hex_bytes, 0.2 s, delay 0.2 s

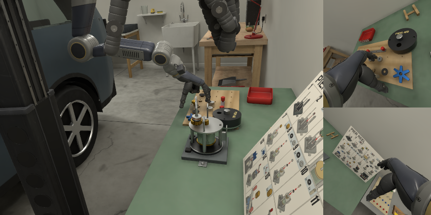R 1 40 257, 0 100 0, 100 0 -8, 96, tips 15 -12 123, 21 106 124, 4 106 125, -13 107 122, -28 104 102. L 101 381 861, 0 100 0, -95 0 -31, 96, tips 16 11 123, 23 -104 125, 6 -103 126, -10 -41 65, -21 -39 59. Base. Camera 1288, -3 42 91, 100 8 0

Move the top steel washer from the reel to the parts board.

800800800800800800000800800800800800800800800800800800800800800800800800800800800800000800800800800800800800800800800800800800800800800800800
